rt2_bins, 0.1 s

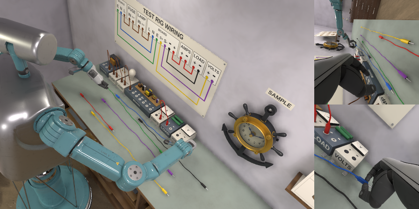R 590 -474 41, 6 5 -100, 100 5 6, 1, tips 17 34 106, 19 56 108, 6 44 64. L 474 101 135, 56 0 -83, -1 100 0, 16, tips 15 -25 124, 16 -69 125, 6 -43 74. Base. Camera -82 -793 1136, 52 44 -73, 74 -65 13

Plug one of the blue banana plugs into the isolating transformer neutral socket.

0 127 140 141 135 130 127 255 128 128 128 128 128 128 128 128 128 128 128 128 128 128 128 212 128 128 128 128 128 128 128 128 128 128 128 128
